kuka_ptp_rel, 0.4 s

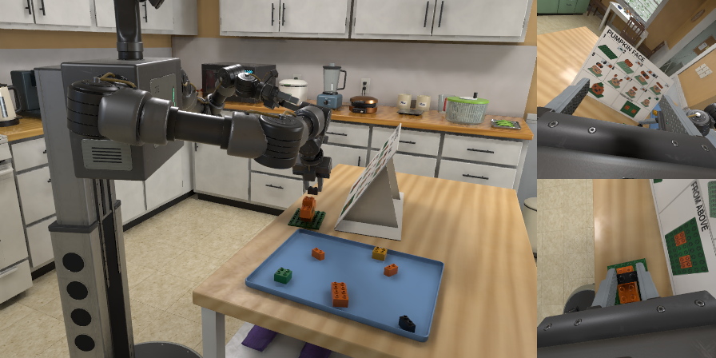R joints 80 -1 -84 76 -61 -9 -95, 546 151 103, 12 52 -85, 97 -22 -1, 31. L joints 7 62 32 143 -67 -21 -48, 485 394 319, 92 -27 -28, -15 -90 40, 110. Torso joints 768. Camera 478 -1080 537, -6 95 -32, 100 7 2

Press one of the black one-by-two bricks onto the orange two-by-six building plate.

R: PTP_REL {A1 -1.08, A2 0.22, A3 -0.47, A4 1.25, A5 0.63, A6 -1.23, A7 0.37}
R: GRIP(0.0)
L: PTP_REL {A1 0.17, A2 0.10, A3 -0.28, A4 0.01, A5 0.05, A6 -0.12, A7 0.09}
